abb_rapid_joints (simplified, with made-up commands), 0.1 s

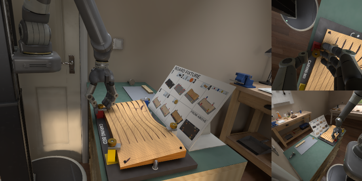R joints 75 28 27 133 -38 29 -34, 307 -298 87, 0 0 -100, 100 8 0, 33, tips 0 -29 176, 30 27 178, 0 27 178, -30 27 178. Torso joints 855. Base. Camera 71 -995 407, 49 81 -32, 87 -49 9
MoveAbsJ [74.8,28.1,26.7,132.6,-37.8,28.7,-34.4], v10, fine, tool0;
g_MoveTo 32.6;
Set_thumb [0.0,-28.8,176.0];
Set_index [30.3,26.7,177.7];
Set_middle [0.0,27.0,178.5];
Set_ring [-30.3,26.7,178.2];
Set_torso [855.3];
Set_base [0.0,0.0,0.0];

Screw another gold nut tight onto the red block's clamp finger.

MoveAbsJ [81.4,29.8,33.8,132.6,-45.7,31.0,-57.3], v300, fine, tool0;
g_MoveTo 32.3;
Set_thumb [0.0,-28.7,175.9];
Set_index [30.3,27.0,177.8];
Set_middle [0.0,26.8,178.5];
Set_ring [-30.3,26.5,177.9];
Set_base [0.1,-0.1,0.0];
